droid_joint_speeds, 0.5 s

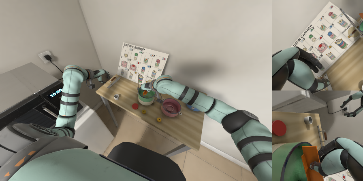R joints 66 21 -65 89 65 -58 -3, 489 108 126, 49 2 -87, 0 100 2, 0, tips 14 35 104, 18 45 105, 3 43 105. L joints 8 30 24 125 77 -100 24, 433 368 190, 30 -6 -95, -93 20 -31, 25, tips 13 -20 104, 17 -58 105, 3 -58 105. Torso joints 354. Base. Head 20 47. Camera 84 29 592, 61 23 -75, 34 -94 -1

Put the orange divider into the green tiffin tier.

[-0.03, -0.01, -0.01, -0.02, -0.04, 0.03, -0.02, 1.00, 0.000, 0.000, 0.000, 0.000, 0.000, 0.000, 0.000, 0.000, 0.000, 0.00, 0.00, 0.00, 0.00, 0.00, 0.00, 0.00, 0.68, 0.000, 0.000, 0.000, 0.000, 0.000, 0.000, 0.000, 0.000, 0.000, 0.000, 0.000, 0.000, 0.000, 0.00, 0.00]
